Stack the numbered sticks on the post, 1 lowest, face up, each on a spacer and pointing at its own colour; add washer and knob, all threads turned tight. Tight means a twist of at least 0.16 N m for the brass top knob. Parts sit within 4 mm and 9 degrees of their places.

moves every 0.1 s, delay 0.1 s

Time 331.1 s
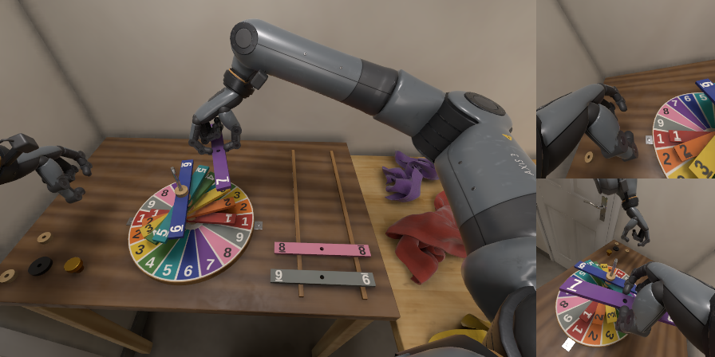C545 R472581350506596473401503489012t517526608i525564610m506545564r486543556e570549326 L405593334529595510544496410023t518481608i526426609m506456574r487460566e380528220

R453488473500491501500 L454532486500478500500
R463495478500493500500t501503498i499492495 L455532486500478501500
R474498486500495500500t501502499 L456532488500478501500
R487500493 L459534489500480501500
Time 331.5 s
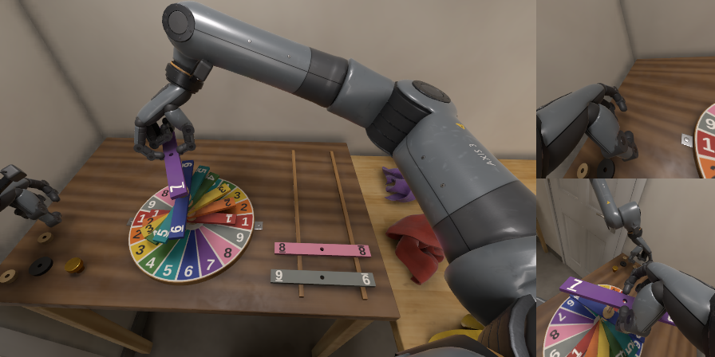C545 R453575339510596474403503475012t517526608i525564610m506545564r486543556e553547327 L384607328524595519571496430023t518481608i526426609m506456574r487460566e380530216

L465534490500483500500
L477529493500488500500
L490523497500494501500
L497513499
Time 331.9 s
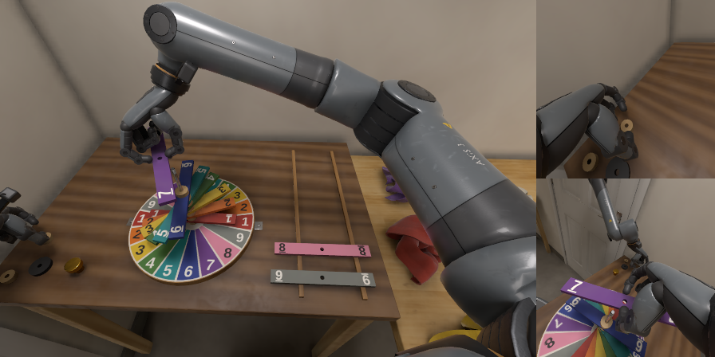C545 R450576337510596474404503473012t518525609i525563609m506545564r486543556e549547327 L369622324519595524586496449023t518481608i526426609m506456574r487460566e379532219

L500504500
L500499500
hold
hold
hold
